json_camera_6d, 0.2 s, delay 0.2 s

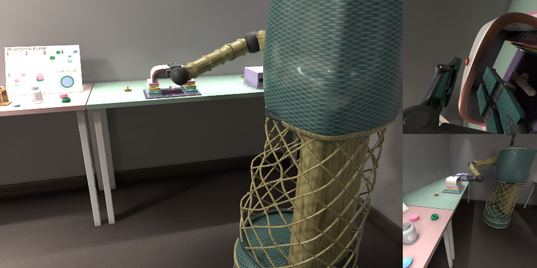R -161 -359 1716, -25 -34 91, 5 93 36, 38. Base. Camera 1233, -1 -93 -36
{"arm": {"position": [-0.161, -0.359, 1.716], "rotation": [0.967, -0.136, 0.216, 0.051, 0.931, 0.361], "gripper": 0.038}, "base": [0.000, 0.000, 0.000]}

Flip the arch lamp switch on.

{"arm": {"position": [-0.160, -0.386, 1.703], "rotation": [0.892, -0.394, 0.220, 0.315, 0.893, 0.321], "gripper": 0.028}, "base": [0.000, 0.000, 0.000]}
